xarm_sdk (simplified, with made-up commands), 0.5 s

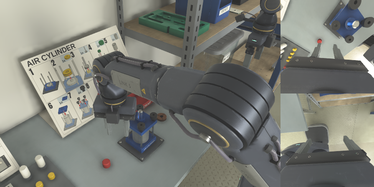R 329 -235 207, 0 0 -100, 0 -100 0, 110. L 506 289 135, 0 -1 -100, -82 -57 0, 40. Base. Camera 141 588 650, 53 -58 -62, -74 -67 -1
right.set_servo_cartesian([328.8, -234.9, 206.5, 180.0, 0.1, 0.0])
right.set_gripper_position(850)
left.set_servo_cartesian([505.7, 289.0, 135.0, 179.7, -0.4, -55.1])
left.set_gripper_position(313)
base.move(0.0, 0.0, 0.0)

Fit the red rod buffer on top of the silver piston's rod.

right.set_servo_cartesian([328.9, -235.0, 206.6, 180.0, 0.1, 0.0])
left.set_servo_cartesian([519.4, 337.0, 64.3, 179.9, 0.1, -2.0])
base.move(-0.1, 0.0, 0.0)
